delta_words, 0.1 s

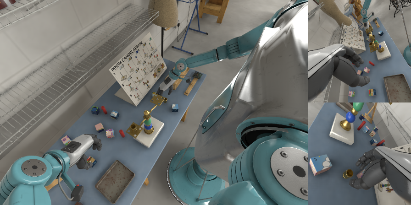R 50 803 600, 0 100 0, -89 0 -46, 41, tips 15 19 125, 24 75 125, 6 75 125. L -214 513 140, 0 100 0, -21 0 -98, 40, tips 15 -19 124, 24 -74 126, 6 -74 125. Base. Camera 875, -2 83 56, 100 3 0

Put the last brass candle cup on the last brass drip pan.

R down 22 near 7 tipaway 0t500500500i500500500m500500500 L right 0 tipaway 0 open 1t500500500i500500500m499501500 B500500500
